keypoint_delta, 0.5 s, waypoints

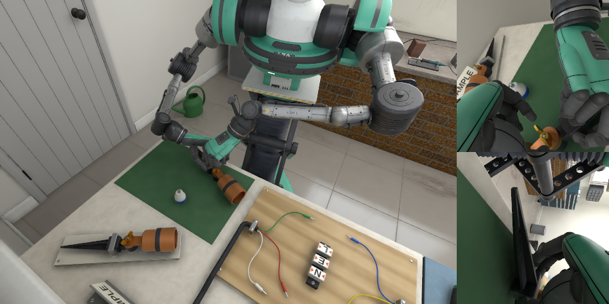R -44 637 541, 43 61 -66, 84 0 55, 27, tips 15 24 124, 24 67 125, 5 66 125, -10 43 56, -22 42 51. L -22 582 504, 0 100 -1, 91 0 41, 21, tips 15 -22 124, 15 -72 125, 6 -43 74, -10 -40 66, -21 -39 59. Base. Camera 1481, 2 72 69, 100 -3 0

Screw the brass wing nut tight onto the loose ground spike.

R499503500513502509488502493t509542481i497480493m500479490r500500500l500500500 L500505499466500529535499472t500500500i500500500m500500500r500500500l500500499 B500500500
